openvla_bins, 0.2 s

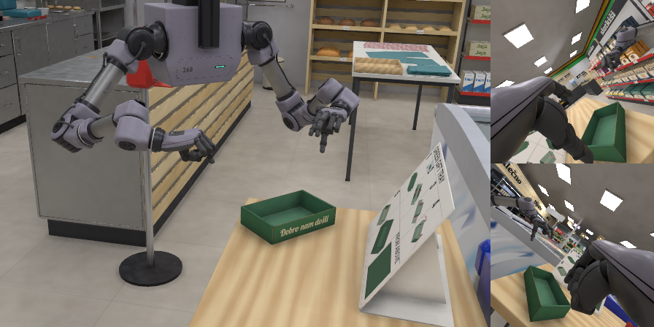R -93 -8 1449, 64 70 31, 76 -62 -19, 0, tips 21 44 80, 20 47 125, 5 44 75, -11 40 67, -27 37 59. L 220 -67 1616, -32 90 -29, 32 39 86, 96, tips 15 12 123, 26 -104 125, 5 -106 125, -11 -40 67, -27 -38 59. Base. Camera 693, 3 -93 -35

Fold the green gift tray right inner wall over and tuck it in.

128 128 128 128 128 128 0 128 128 128 128 128 128 128 128 128 128 128 128 128 128 128 128 125 131 126 124 127 255 128 128 128 128 128 128 128 128 128 128 128 128 128 128 128 128 128 128
